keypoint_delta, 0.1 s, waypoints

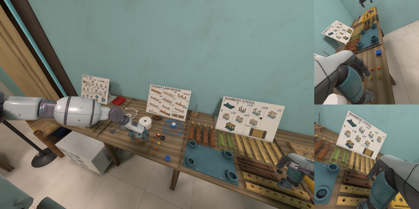R 551 527 187, 1 100 0, 64 -1 77, 50, tips 22 10 153, 22 106 154, 9 54 93. L -127 632 445, 0 100 2, -100 0 -4, 45, tips 22 -26 153, 33 -91 154, 9 -91 154. Base. Camera 1552, 0 60 80, 100 0 0

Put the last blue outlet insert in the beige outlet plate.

R500501500503500504498500496t500500500m500499500 L576500478498500510506500488t499500500i500500500m500500500 B500500500
